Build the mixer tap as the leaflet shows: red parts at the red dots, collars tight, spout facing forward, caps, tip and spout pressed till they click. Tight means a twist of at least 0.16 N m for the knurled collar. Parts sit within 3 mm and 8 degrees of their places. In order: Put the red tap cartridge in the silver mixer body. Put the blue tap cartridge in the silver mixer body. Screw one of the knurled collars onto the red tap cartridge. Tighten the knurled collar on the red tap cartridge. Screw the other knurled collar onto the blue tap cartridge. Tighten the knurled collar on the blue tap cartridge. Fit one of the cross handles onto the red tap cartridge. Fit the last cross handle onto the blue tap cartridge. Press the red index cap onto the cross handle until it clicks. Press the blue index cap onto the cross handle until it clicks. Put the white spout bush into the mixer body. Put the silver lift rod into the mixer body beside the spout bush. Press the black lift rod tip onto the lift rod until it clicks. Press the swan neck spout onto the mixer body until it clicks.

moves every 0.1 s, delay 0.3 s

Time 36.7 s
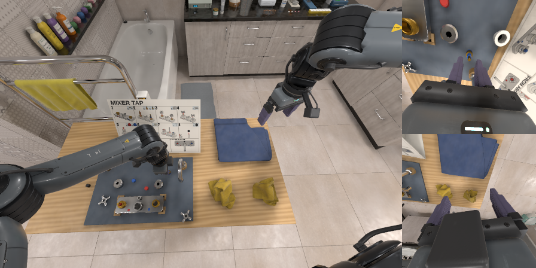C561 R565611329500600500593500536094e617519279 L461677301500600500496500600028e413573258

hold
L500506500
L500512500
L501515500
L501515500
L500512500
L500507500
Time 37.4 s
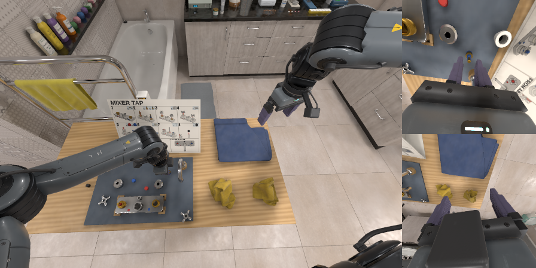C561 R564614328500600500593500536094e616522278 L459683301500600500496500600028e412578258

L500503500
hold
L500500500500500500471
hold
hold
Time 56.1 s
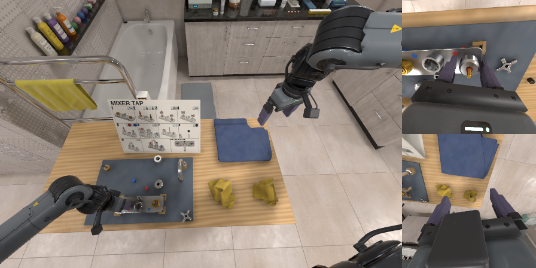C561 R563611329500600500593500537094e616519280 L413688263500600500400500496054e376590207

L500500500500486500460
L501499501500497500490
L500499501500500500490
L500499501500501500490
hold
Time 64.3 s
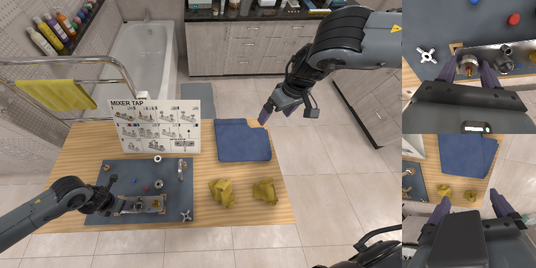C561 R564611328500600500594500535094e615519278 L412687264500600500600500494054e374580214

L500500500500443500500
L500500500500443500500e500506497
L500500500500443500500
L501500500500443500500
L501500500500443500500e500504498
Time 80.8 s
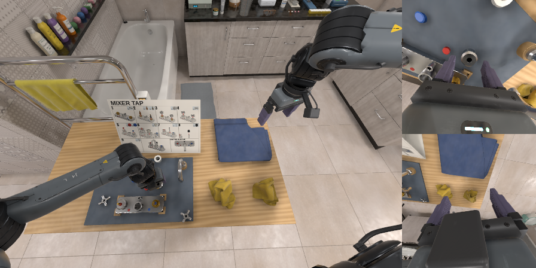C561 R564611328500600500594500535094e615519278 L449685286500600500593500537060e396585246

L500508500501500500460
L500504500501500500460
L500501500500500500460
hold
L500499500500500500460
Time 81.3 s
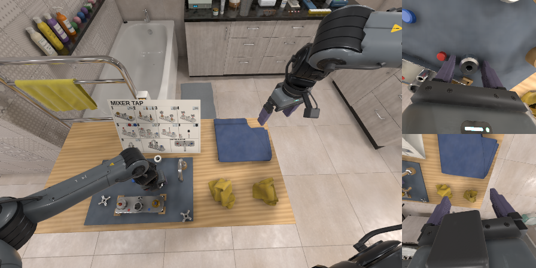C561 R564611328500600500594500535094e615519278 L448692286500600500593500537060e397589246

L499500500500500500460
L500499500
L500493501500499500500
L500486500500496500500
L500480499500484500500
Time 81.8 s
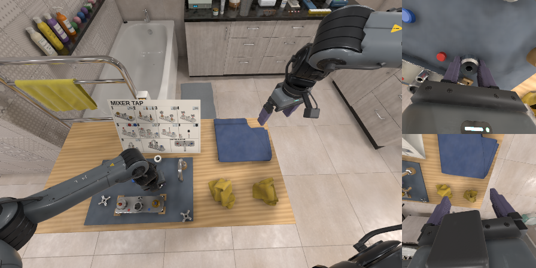C561 R563611329500600500593500537094e616519280 L449693285500600500592500539040e399589244

L500475496500470500500
L500471491500459500500e492482497
L500470486499452500500e493470500
L500474480499449500500e491475496
L501480474499448500500e489481492
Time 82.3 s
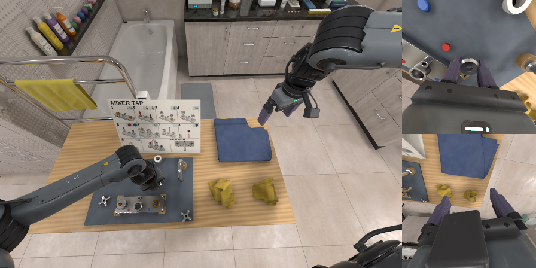C561 R563611329500600500593500537094e616519280 L449683284501600501574499567040e395584242

L502487470500447500500e491481493
L501492471500447500500e493488493
L501497476499448499500e495493494
L501503482499450499500e496496496
L500509490500459500500
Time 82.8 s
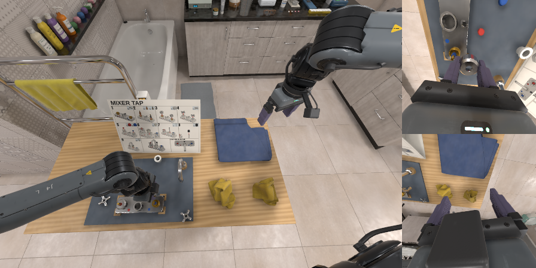C561 R565611329500600500593500536094e617519279 L451671272500600501486499599040e391573241

L500514496500471500500
L500515499499484500500
L500512500
L500507500500499500500
hold
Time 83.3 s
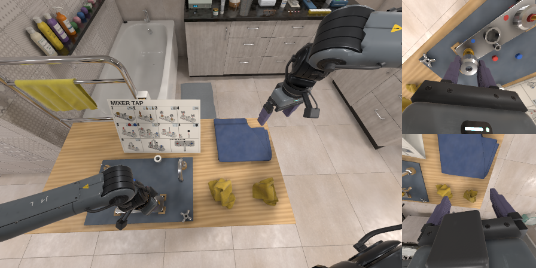C561 R563611329500600500593500537094e616519280 L450676264500600500422500562040e390576238

hold
hold
L500501500
L500503500
L500505499
L500505499
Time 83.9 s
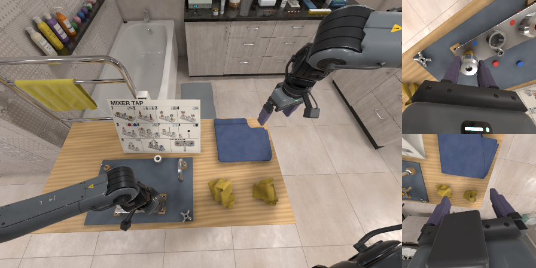C561 R563611329500600500593500537094e616519280 L450678264500600500420500560040e390578238

L500505500
L501505501
L500505500
L500505500
L500505500
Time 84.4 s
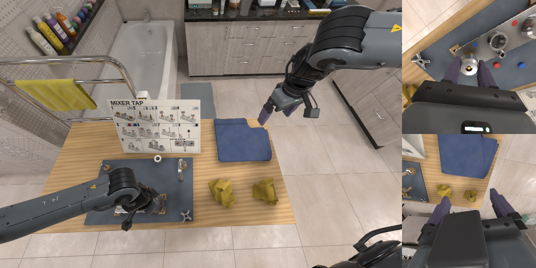C561 R563611329500600500593500537094e616519280 L450681264500600500420500560040e390580238

L500505500
L500505500
L500505500
L500505500
L500505500
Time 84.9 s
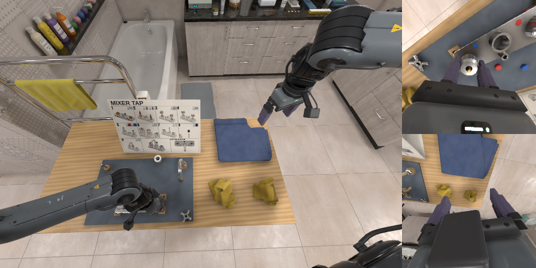C561 R564611328500600500594500535094e615519278 L449684265500600500421500562040e389581240

L500504500
hold
L500500500
hold
hold
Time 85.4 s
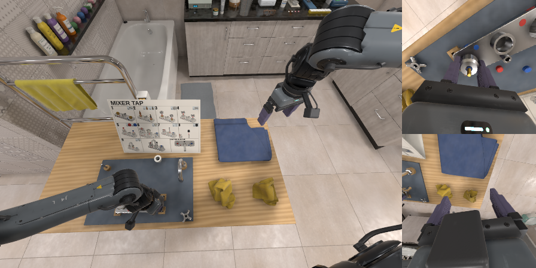C561 R563611329500600500593500537094e616519280 L450686264500600500420500561040e391583238

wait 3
L500500500500523500500
L500500500500546500500
L500501500500554500500e503489506
L500501500500554500500
L500501500500554500500
L500501500500554500500e506490507
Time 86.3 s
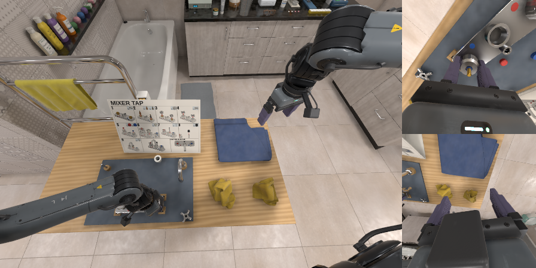C561 R564611328500600500594500535094e615519278 L449686265500600500456500590040e390580241

L500501500500555500500
L501501500500554500500e504487507
L501501500500554500500
L501501500500554500500e500499501
L501501499500554500500
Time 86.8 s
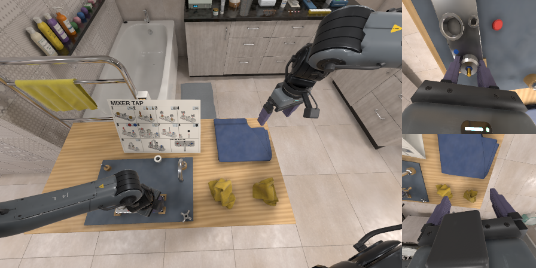C561 R564611328500600500594500535094e615519278 L449686265500600500556500583040e393573245

L501500499500554500500e499499500
L500501499500555500500e498500499
L500501499500555500500
L500500499500554500500e500502499
L500501499500554500500
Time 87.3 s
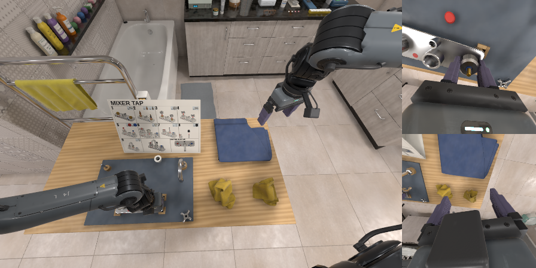C561 R564614328500600500593500536094e616521278 L450689264500600500600500495040e394575244

L500501499500554500500e498503498
L500501499500554500500
L500501499500554500500e499502499
L500501499500555500500e499502499
L500500499500555500500
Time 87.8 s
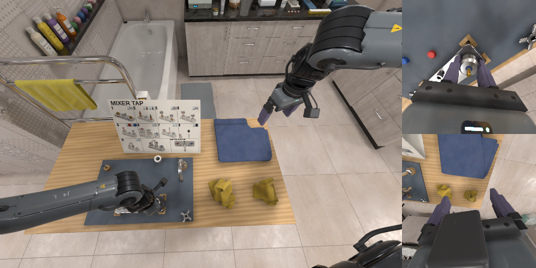C561 R564611328500600500594500535094e615518278 L449686265500600500545500411040e393572245

L500501499500553500500
L500501499500546500500
L500500499500537501500
L500500499500522500500
hold
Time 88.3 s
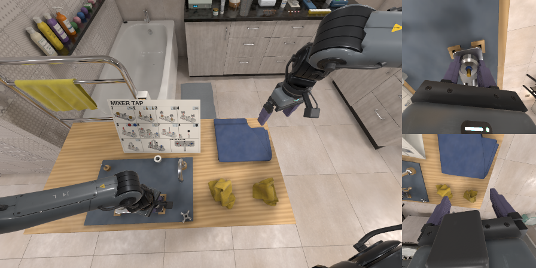C561 R564614328500600500593500536094e615522278 L450689264500600500448500414040e395573246

L500500499500501500500
hold
L500501499500500500514
hold
L500501499500499500500
hold
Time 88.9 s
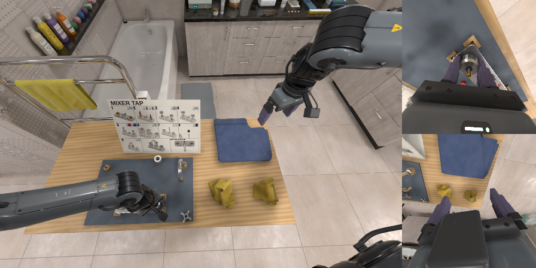C561 R564614328500600500593500536094e615522278 L450689264500600500427500432040e396572246

hold
hold
L500499501500496500500
L500500501500476500500
L500500500500454500500
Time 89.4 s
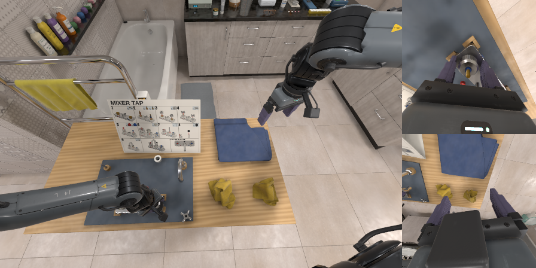C561 R565611329500600500593500536094e617519279 L452687265500600500427500431054e398569247

L499500500500444500500
L499500500500443500500
L500500500500443500500e495510494
L501500500500443500500
L500500500500442500500
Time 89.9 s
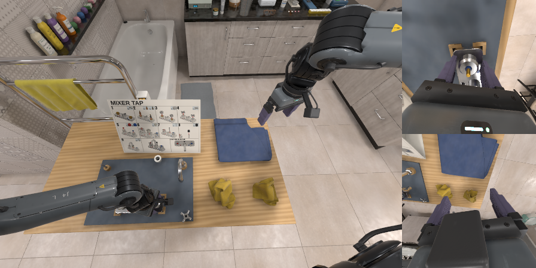C561 R565611329500600500593500536094e617519279 L451687265500600500499500400054e394575244

L500501500500442500500
L500500501500443500500
L500500500500443500500e499509496
L500500499500443500500
L501500500500443500500
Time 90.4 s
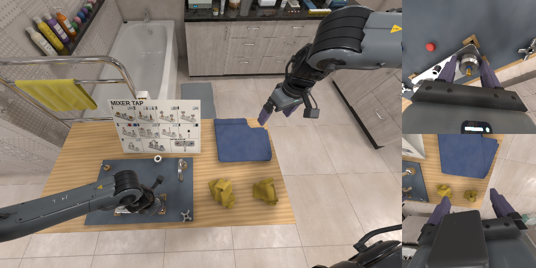C561 R564611329500600500593500537094e616519280 L450687264500600500590500455054e391582238

L500500500500443500500
L500500500500443500500e499508496
L500500500500443500500
L500500501500442500500
L500501500499442500500
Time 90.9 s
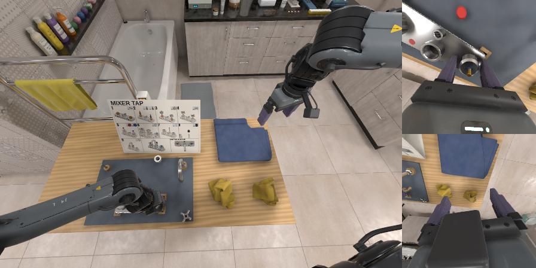C561 R564611328500600500594500535094e615519278 L449687265500600500581500558054e389586237

L500500500500443500500e501505499
L500500500500443500500e501496503
L500500500500443500500
L500500500500443500500e500500500
L500500499500442500500e500495502
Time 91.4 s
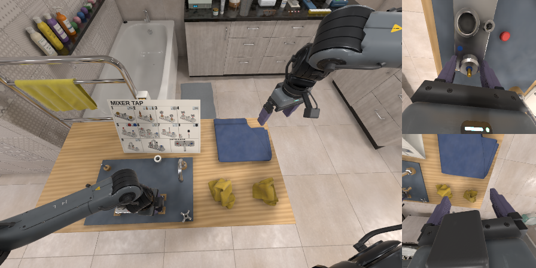C561 R564614328500600500593500536094e615522278 L450690264500600500484500599054e389592235

L500499501500442500500
L501500500500443499460
L500501499500443499460e499508495
L499500500500447500460
L500500501500467500500
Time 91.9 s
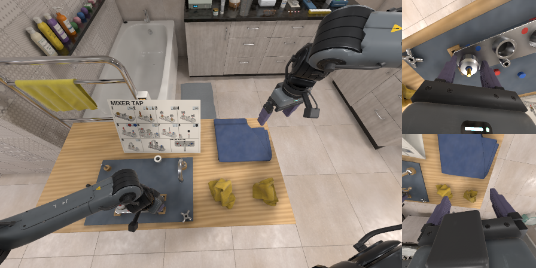C561 R564611328500600500594500535094e615519278 L450686265500600500405500531054e388591235

L500500500500489500460
L500500500500498500490
L500500500500500500490
L500500500500501500490
hold
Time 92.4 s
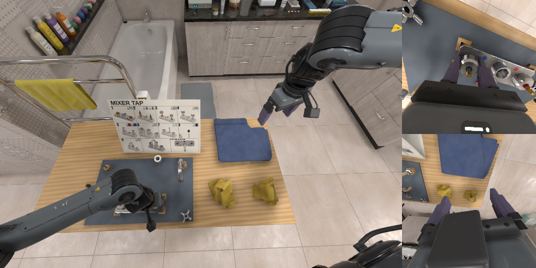C561 R565611329500600500593500536094e617519279 L452687265500600500402500479041e390593234

hold
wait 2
L500500500500523500500
L500500500500546500500e503483510
L500500500500553500500e503478512
L500501500500554500500
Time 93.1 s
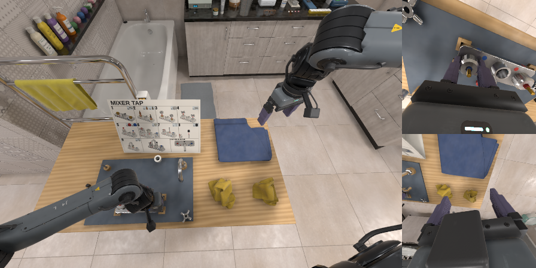C561 R565611329500600500593500536094e617519279 L452687265500600500401500485041e390593234

L500500500500555500500
L500500500500554500500e503490506
L500500500500554500500
L501500500500554500500
L501500500500554501500
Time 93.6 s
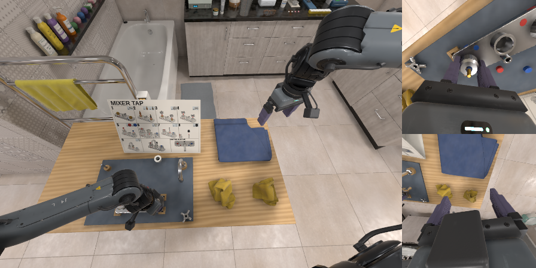C561 R564611328500600500594500535094e615519278 L449686265500600500436500577041e389584239

L501500500500555500500
L501500499500555500500
L501500499500554500500
L501500499500554500500
L501500499500554500500e504487507
